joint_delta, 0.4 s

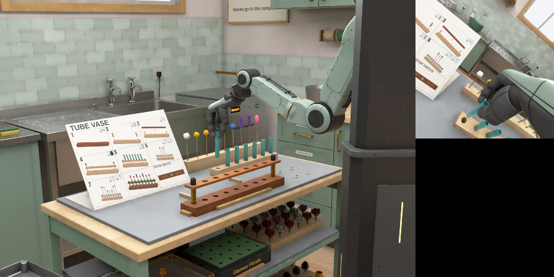R joints -43 18 95 1 -72 -1, 530 447 184, 6 6 -100, 72 69 8, 8, tips 19 42 148, 31 69 150, 8 71 150, -13 50 71. Torso joints 812. Base. Camera -1382 484 592, 98 0 -22, 0 -100 -1

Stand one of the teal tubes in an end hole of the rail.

R428467633460395550492t501510498i499496499m500496498r500501497 B500500500
